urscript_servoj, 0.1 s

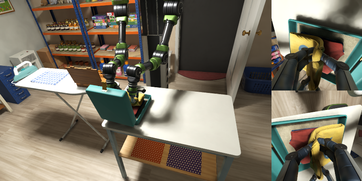R joints -14 31 74 0 -81 -162, 632 -54 120, -29 12 -95, -95 0 30, 2, tips 0 -10 146, 12 9 146, -12 9 147. L joints -13 30 76 -3 -83 -159, 630 79 119, -29 -13 -95, 95 10 -31, 3, tips 0 10 144, 12 -12 146, -12 -10 147. Torso joints 665. Base. Camera 1419 519 846, -72 -38 -58, -39 91 -12
servoj([-0.2508, 0.5342, 1.2955, -0.0061, -1.4158, -2.8343]) # right
rq_move(250) # right
set_thumb([0.000, -0.010, 0.146]) # right
set_index([0.012, 0.009, 0.146]) # right
set_middle([-0.012, 0.009, 0.147]) # right
servoj([-0.2189, 0.5164, 1.3240, -0.0549, -1.4464, -2.7728]) # left
rq_move(248) # left
set_thumb([0.000, 0.010, 0.144]) # left
set_index([0.012, -0.012, 0.146]) # left
set_middle([-0.012, -0.010, 0.147]) # left
set_torso([0.665])
set_base([0.000, 0.000, 0.0000])

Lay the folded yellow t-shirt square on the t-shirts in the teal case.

servoj([-0.2484, 0.5472, 1.2549, -0.0020, -1.3970, -2.8352]) # right
rq_move(255) # right
set_thumb([0.000, 0.008, 0.136]) # right
set_index([0.012, -0.003, 0.141]) # right
set_middle([-0.012, -0.007, 0.140]) # right
servoj([-0.2151, 0.5311, 1.2811, -0.0492, -1.4252, -2.7741]) # left
rq_move(255) # left
set_thumb([0.000, -0.004, 0.137]) # left
set_index([0.012, 0.000, 0.141]) # left
set_middle([-0.012, 0.005, 0.140]) # left
set_base([0.000, 0.000, -0.0003])
